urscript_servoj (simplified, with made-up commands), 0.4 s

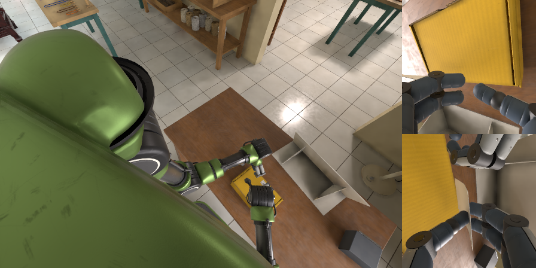R joints -40 -15 109 -6 -89 54, 411 -67 974, 72 -17 -67, 65 -16 74, 0, tips 0 -7 145, 12 6 146, -12 6 147. L joints -22 5 85 -10 -82 -93, 466 12 926, -13 -48 -87, 44 75 -49, 9, tips 0 14 130, 12 -13 130, -12 -13 130. Torso joints 822. Base. Camera 80 45 1810, 35 34 -88, 70 -72 0
right: servoj([-0.6999, -0.2691, 1.9031, -0.1067, -1.5459, 0.9382])
right: rq_move(255)
right: set_thumb([0.000, -0.007, 0.145])
right: set_index([0.012, 0.006, 0.146])
right: set_middle([-0.012, 0.006, 0.147])
left: servoj([-0.3840, 0.0857, 1.4809, -0.1788, -1.4334, -1.6295])
left: rq_move(236)
left: set_thumb([0.000, 0.014, 0.130])
left: set_index([0.012, -0.013, 0.130])
left: set_middle([-0.012, -0.013, 0.130])
set_torso([0.822])
set_base([0.000, 0.000, 0.0000])

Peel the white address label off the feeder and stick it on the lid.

right: servoj([-0.7097, -0.2641, 1.8978, -0.1060, -1.5438, 0.8774])
right: rq_move(254)
right: set_thumb([0.000, 0.000, 0.142])
right: set_index([0.012, -0.003, 0.142])
right: set_middle([-0.012, -0.003, 0.143])
left: rq_move(235)
set_base([0.000, 0.000, 0.0001])
